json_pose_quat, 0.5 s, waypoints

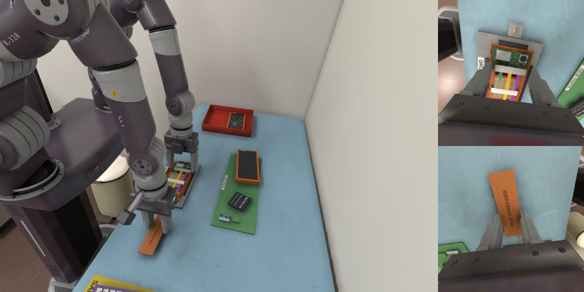R 324 -155 25, 1 1 -100, -100 7 -1, 35. L 328 68 42, 0 0 -100, 100 -7 0, 69. Base. Camera 494 -506 540, -7 82 -57, 99 13 7
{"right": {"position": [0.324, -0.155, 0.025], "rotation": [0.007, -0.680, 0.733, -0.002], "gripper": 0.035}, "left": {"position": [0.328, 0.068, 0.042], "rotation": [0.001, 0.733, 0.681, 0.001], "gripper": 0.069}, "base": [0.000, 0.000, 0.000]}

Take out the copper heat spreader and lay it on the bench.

{"right": {"position": [0.324, -0.155, 0.011], "rotation": [0.000, -0.681, 0.732, -0.001], "gripper": 0.000}, "left": {"position": [0.328, 0.068, 0.029]}, "base": [0.001, 0.001, 0.000]}
